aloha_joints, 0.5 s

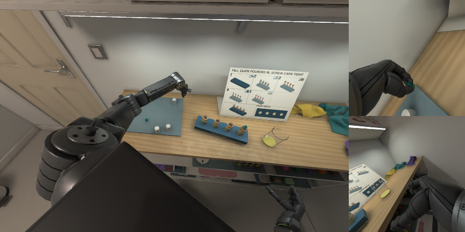R joints -35 28 -1 121 -42 -21 147, 411 -271 919, 77 54 -34, 57 -82 -1, 81, tips 13 -10 103, 18 89 104, 4 90 105, -11 90 102, -24 88 86. L joints 46 41 -43 69 37 -57 30, 650 352 922, 1 0 -100, -98 -18 -1, 6, tips 13 -30 104, 20 -45 105, 6 -50 105, -8 -34 51, -17 -34 46. Torso joints 810. Base. Head 36 52. Camera 113 45 1473, 50 36 -79, 59 -81 0
[0.798, 0.709, -0.753, 1.200, 0.651, -0.992, 0.528, 0.07, 0.013, -0.030, 0.104, 0.020, -0.045, 0.105, 0.006, -0.050, 0.105, -0.008, -0.034, 0.051, -0.017, -0.034, 0.046, -0.616, 0.495, -0.026, 2.117, -0.741, -0.361, 2.557, 1.00, 0.013, -0.010, 0.103, 0.018, 0.089, 0.104, 0.004, 0.090, 0.105, -0.011, 0.090, 0.102, -0.024, 0.088, 0.086, 0.810, 0.000, 0.000, 0.000, 0.626, 0.910]

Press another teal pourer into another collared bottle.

[0.823, 0.669, -0.807, 1.485, 0.778, -1.110, 0.333, 0.00, 0.013, -0.037, 0.102, 0.019, -0.042, 0.104, 0.005, -0.047, 0.104, -0.008, -0.035, 0.049, -0.018, -0.035, 0.045, -0.616, 0.496, -0.026, 2.117, -0.740, -0.362, 2.557, 1.00, 0.013, -0.010, 0.103, 0.018, 0.089, 0.104, 0.004, 0.090, 0.105, -0.011, 0.090, 0.102, -0.024, 0.088, 0.086, 0.810, 0.000, 0.000, 0.000, 0.626, 0.910]
